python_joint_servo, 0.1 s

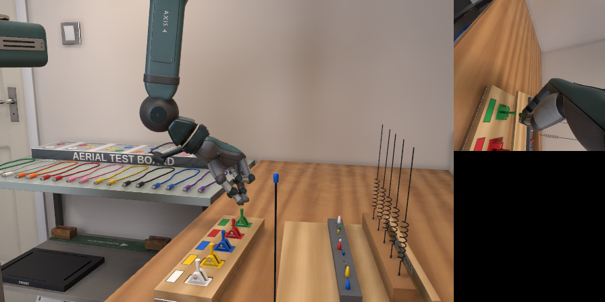R joints 62 70 117 -58 -45, 279 -437 81, -20 -52 -83, 89 -46 7, 0, tips 15 36 125, 17 51 125, 6 44 66. Torso joints 865. Base. Camera -522 -756 342, 90 40 -19, 40 -92 -1
arm.servo_j([1.079, 1.220, 2.040, -1.020, -0.789])
arm.gripper.move(0.000)
arm.move_thumb(0.015, 0.036, 0.125)
arm.move_index(0.017, 0.051, 0.125)
arm.move_middle(0.006, 0.044, 0.066)
torso.move(0.865)
base.move(0.000, 0.000, 0.000)

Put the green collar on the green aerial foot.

arm.servo_j([1.075, 1.232, 2.035, -1.029, -0.787])
arm.move_thumb(0.016, 0.043, 0.123)
arm.move_index(0.017, 0.050, 0.124)
